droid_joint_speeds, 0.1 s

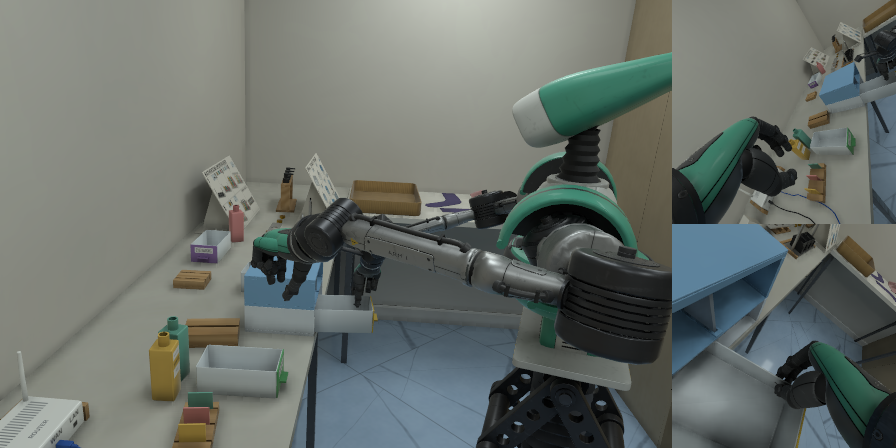R joints 58 49 -78 89 40 -81 113, 519 -298 54, 2 18 -98, 41 -90 -15, 0, tips 15 41 124, 23 53 125, 5 54 124, -10 43 56, -22 42 51. L joints 58 107 -52 120 125 -37 -30, 426 338 369, 30 -18 -94, -78 53 -35, 26, tips 15 -26 124, 24 -67 125, 6 -67 125, -10 -40 66, -21 -39 59. Torso joints 384. Base. Camera 43 1054 719, 36 -89 -29, -92 -39 4

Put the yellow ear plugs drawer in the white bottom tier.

[0.11, -0.47, 0.06, -0.58, 0.04, -0.03, 0.04, 1.00, 0.000, 0.000, 0.000, 0.000, 0.000, 0.000, 0.000, 0.000, 0.000, 0.000, 0.000, 0.000, 0.000, 0.000, 0.000, 0.00, 0.00, 0.00, 0.00, 0.00, 0.00, 0.00, 0.73, 0.000, 0.000, 0.000, 0.000, 0.000, 0.000, 0.000, 0.000, 0.000, 0.000, 0.000, 0.000, 0.000, 0.000, 0.000, 0.000, 0.000, 0.000, 0.00]
